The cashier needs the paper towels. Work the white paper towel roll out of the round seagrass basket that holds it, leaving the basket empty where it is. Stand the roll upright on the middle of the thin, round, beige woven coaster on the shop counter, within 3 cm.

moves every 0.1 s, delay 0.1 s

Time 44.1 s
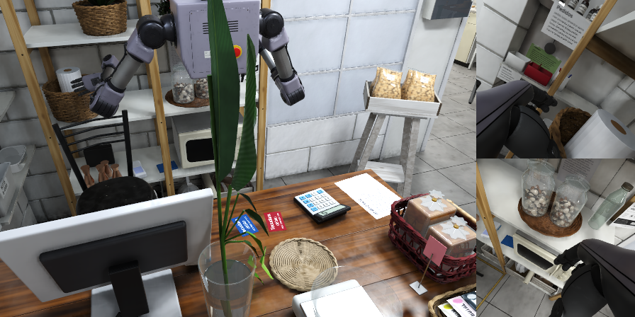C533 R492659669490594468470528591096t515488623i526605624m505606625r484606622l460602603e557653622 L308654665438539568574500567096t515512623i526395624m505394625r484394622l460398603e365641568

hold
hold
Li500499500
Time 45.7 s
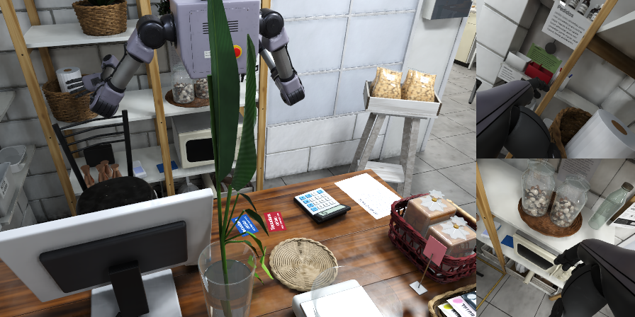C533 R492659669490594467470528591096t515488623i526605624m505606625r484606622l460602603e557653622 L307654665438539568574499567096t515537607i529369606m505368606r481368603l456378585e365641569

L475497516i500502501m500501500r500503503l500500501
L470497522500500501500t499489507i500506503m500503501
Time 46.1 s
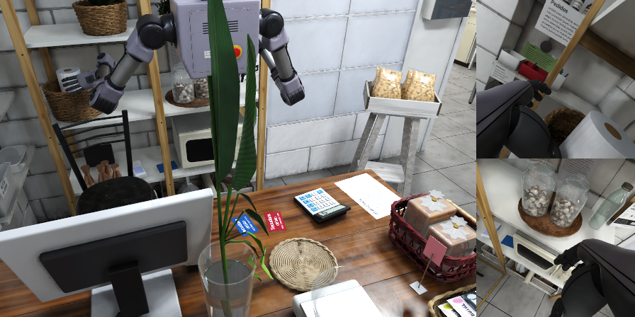C533 R492659669490594468470528591096t515488623i526605624m505606625r484606622l460602603e558653622 L298653671438539568574500567096t515530611i528375610m505372609r482373608l456380588e363640576

L470499531500501502500t500505497i500499500m500501502
L473502530t500504497
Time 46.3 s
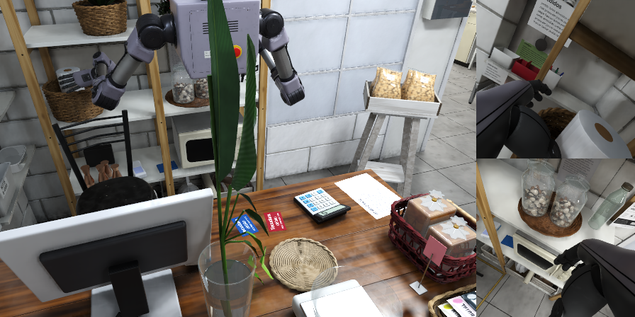C533 R492659669491594468470528591096t515488623i526605624m505606625r484606622l460602603e557653622 L291652677438539568574500567096t515528613i528375611m505372610r482374608l456380588e363639584

L477504526499500501500
L480505523
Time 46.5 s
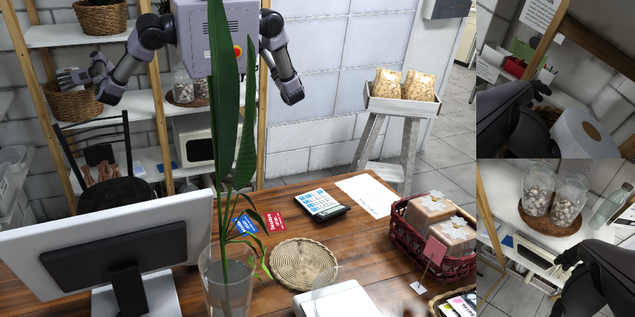C533 R492659669491594468470528591096t515488623i526605624m505606625r484606622l460602603e557653622 L285652684438538569575501566096t515531611i528375611m505374612r482374608l456380588e363638591

L483506520
L486507516500500499500
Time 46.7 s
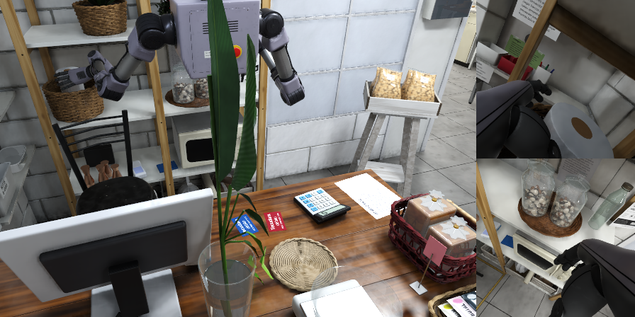C533 R492659669491594468470528591096t515488623i526605624m505606625r484606622l460602603e557653622 L281653689438538568575502567096t515532611i528375611m505374612r482374608l456380588e364636599

L489507513
L491507510500499499500
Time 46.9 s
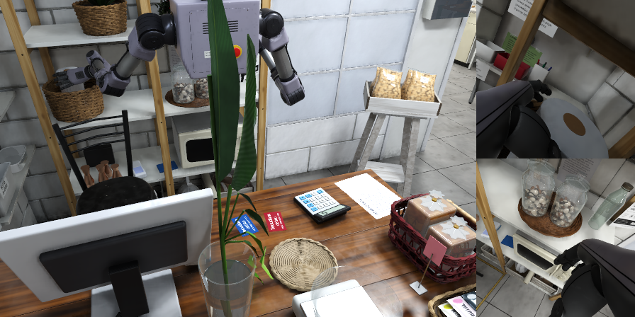C533 R492659669491594468470528591096t515488623i526605624m505606625r484606622l460602603e557653622 L278655692438538569575502567096t515532611i528375611m505374612r482374608l456380588e364633604

L493506507500499499500
L495504504
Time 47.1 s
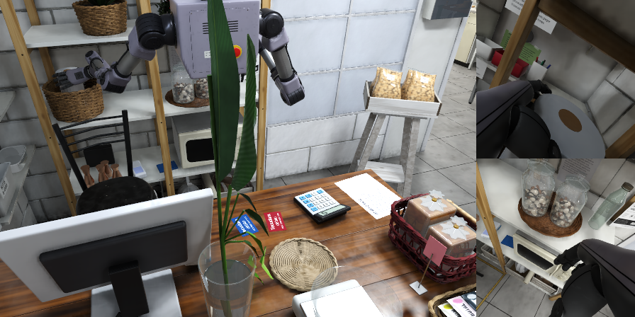C533 R492659669490594468470528591096t515488623i526605624m505606625r484606622l460602603e557653622 L276656695438539568574501567096t515532611i528375611m505374612r482374608l456380588e364631608

L498502502500500499500
hold
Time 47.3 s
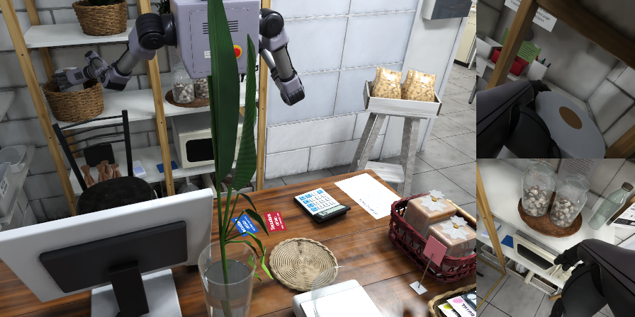C533 R492659669490594468470528591096t515488623i526605624m505606625r484606622l460602603e558653622 L275657696438539568574501567096t515532611i528375611m505374612r482374608l456380588e364630610

hold
hold
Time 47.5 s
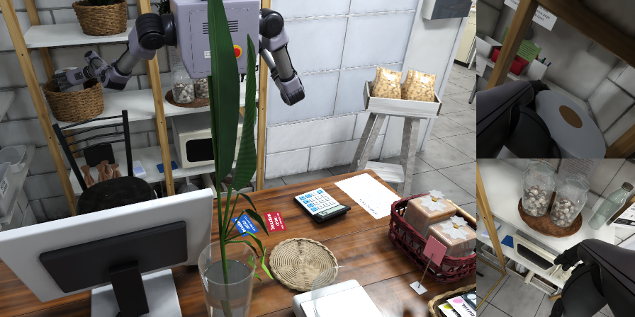C533 R492659669490594468470528591096t515488623i526605624m505606625r484606622l460602603e558653622 L275658696438539568574500567096t515532611i528375611m505374612r482374608l456380588e364630610

Lt500498504i500503503m500504503r500504503l501504504
Lt500493506i499506505m500507505r501508506l502507507
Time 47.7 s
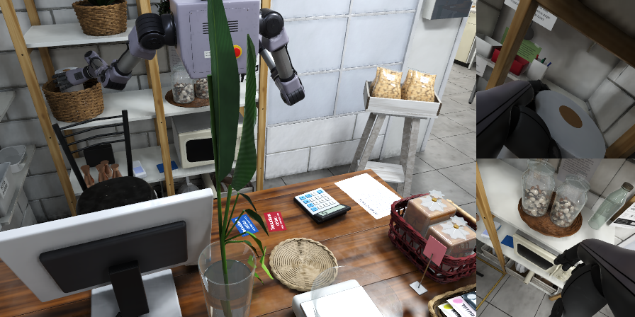C533 R492659669490594468470528591096t515488623i526605624m505606625r484606622l460602603e557653622 L275657696438539568574500567096t515532611i528375611m505374612r482374608l456380589e364630610

Lt500490506i499509507m500510507r501510507l502509508
Lt500488506i499510507m500510507r501511507l502509507
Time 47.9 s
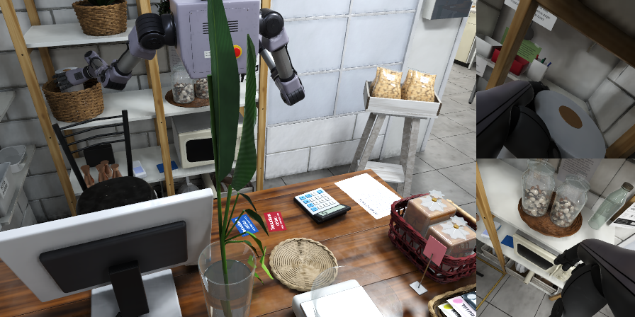C533 R492659669490594468470528591096t515488623i526605624m505606625r484606622l460602603e557653622 L275657696438539568574500567096t515527615i528379615m505379616r482379613l458386594e364630610

Lt500492504i499511507m500511507r501511507l502509507
Li499512507m500511506r501511506l502509506
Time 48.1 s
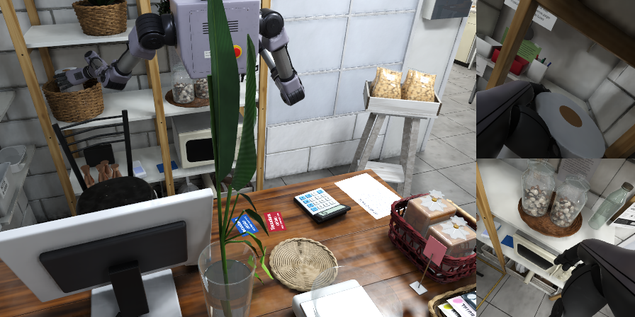C533 R492659669490594468470528591096t515488623i526605624m505606625r484606622l460602603e557653622 L275657696438539568574500567096t515521619i527385619m505386621r483386617l459392599e364630610

Lt500497501i499512505m500511503r501511503l502509505
Lt500496502i499512503m500511501r501511501l502508505
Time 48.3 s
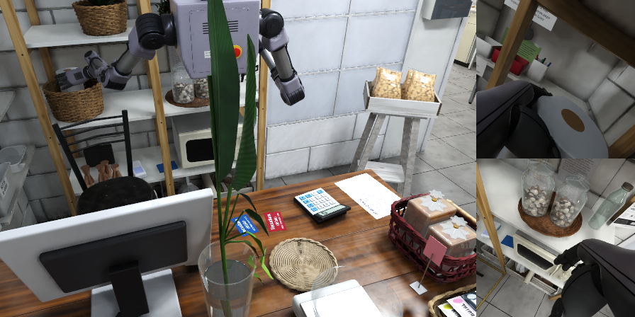C533 R492659669490594468470528591096t515488623i526605624m505606625r484606622l460602603e557653622 L275657696438539568574500567096t515518620i526391623m505393625r484393621l460398603e364630610

Lt500494503i499511502m500511500r501510500
Li499508501m500506501r501506500
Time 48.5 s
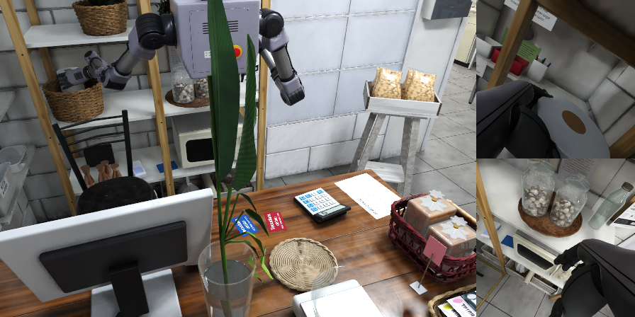C533 R492659669490594468470528591096t515488623i526605624m505606625r484606622l460602603e557653622 L275657696438539568574500567096t515518621i526398625m505399625r484400621l461403605e364630610

Lt500499500i499507501m500506501r501506500l500502501
Li499507500m500505500l500502501
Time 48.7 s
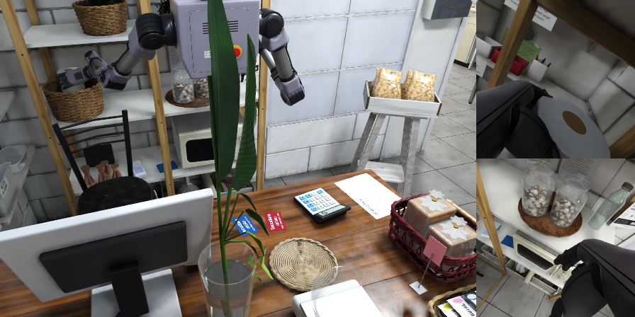C533 R492659669490594468470528591096t515488623i526605624m505606625r484606622l460602603e557653622 L275657696438539568574501567096t515517621i525402625m505402625r485403621l462404606e364630610

Ll500501500
Lt500493503i500502501m500499500r500505501l501503501
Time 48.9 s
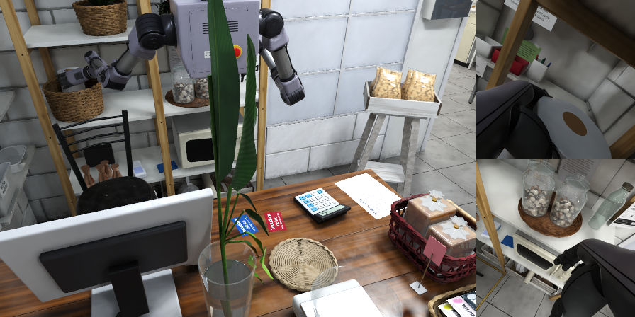C533 R492659669490594468470528591096t515488623i526605624m505606625r484606622l460602603e557653622 L275657696438539568574501567096t515519620i525405625m505404625r485405621l462405607e364630610

Lt500490504i500503501m500501500l501504502
Lr500505500l501504502
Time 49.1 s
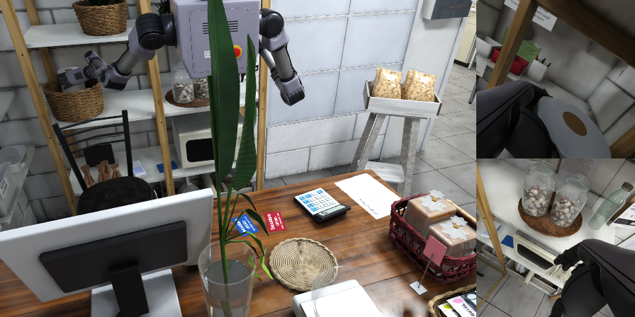C533 R492659669490594468470528591096t515488623i526605624m505606625r484606622l460602603e557653622 L275657696438539568574501567096t515518621i525403625m505403625r485406622l462407607e364630610

hold
Lt500492502
